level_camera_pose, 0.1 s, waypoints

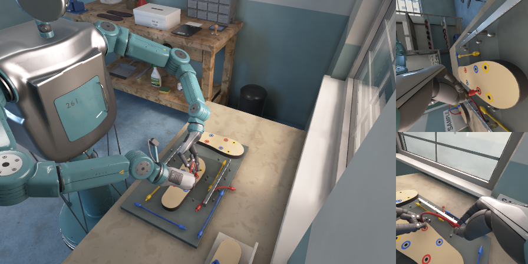R -14 681 522, 14 89 44, 95 1 -32, 0, tips 15 36 124, 16 58 127, 7 45 63. L 14 734 633, 43 69 -59, 84 -5 55, 0, tips 15 -40 125, 16 -56 127, 7 -44 67. Base. Camera 817, 2 65 76, 100 -3 0
R496670380514589544595501468000t500500500i500500500m500500500 L504684408543569441584495555000t500500500i500500500m500500500 B500500500

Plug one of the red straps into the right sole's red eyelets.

R498676377513581557598500479000t502509497i501491497m500500501 L503684408543569441584495555001t500491497i502510497m500500499
